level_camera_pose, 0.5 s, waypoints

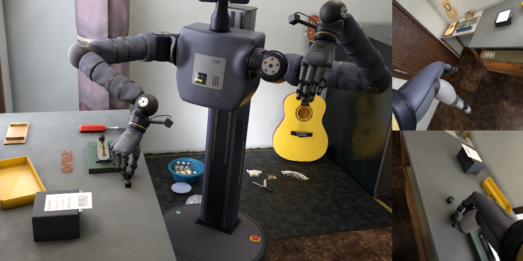R -168 723 1293, 0 100 0, -56 0 -83, 7, tips 15 30 124, 16 59 125, 6 44 72, -10 40 64, -21 39 57. L 325 394 1217, 0 100 0, 45 0 89, 96, tips 15 12 123, 21 -106 124, 4 -106 125, -13 -107 122, -28 -104 102. Camera 740, 2 40 92, 100 -6 0
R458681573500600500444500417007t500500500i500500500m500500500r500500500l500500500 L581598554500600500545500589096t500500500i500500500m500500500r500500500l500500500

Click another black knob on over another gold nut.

R457673574500600500444500417000t502514496i502488496m500500495r500501495l500501496
